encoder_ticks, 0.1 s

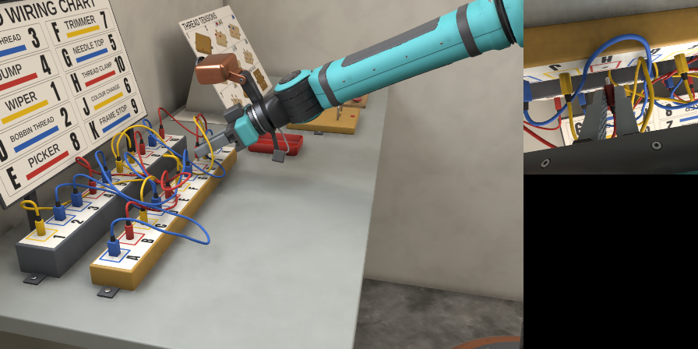R joints 10 -3 120 77 22 -90, 767 -45 74, 84 22 -50, -26 97 -1, 11. Base. Camera 359 843 455, 28 -87 -41, -95 -31 0
2166,2016,3411,2925,2302,1026,11,0,0,2048

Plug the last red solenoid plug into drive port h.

2164,2021,3411,2938,2299,1013,0,0,0,2048
